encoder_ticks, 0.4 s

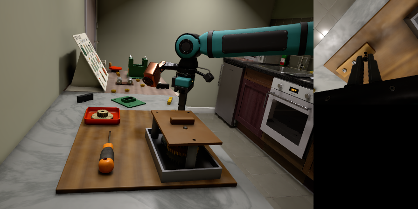R joints 23 8 92 0 80 -5, 686 -261 68, 0 0 -100, 30 95 0, 10. Camera 775 509 334, 0 -95 -32, -100 -4 9
2306,2137,3092,2048,2961,1992,10

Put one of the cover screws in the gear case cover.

2270,2118,3021,2048,3053,2027,0
